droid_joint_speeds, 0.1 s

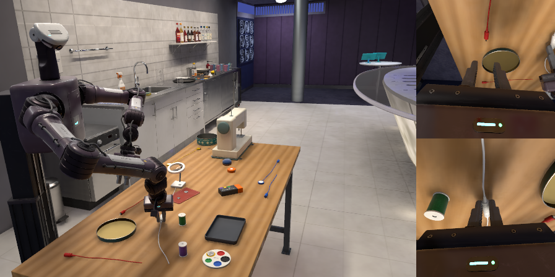R joints 61 51 -91 93 -52 -1 38, 451 -159 828, 1 39 -92, -100 4 0, 13. L joints 78 30 -98 119 -62 -2 54, 290 -25 946, -22 -36 -91, 86 -51 0, 30. Torso joints 802. Base. Camera 541 -1390 1531, 9 95 -29, 99 -10 -3

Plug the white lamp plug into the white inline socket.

[-0.03, -0.05, -0.01, -0.06, 0.03, 0.00, -0.02, 1.00, 0.00, 0.01, 0.00, 0.01, 0.00, 0.00, 0.00, 0.73, 0.000, 0.000, 0.000, 0.00]
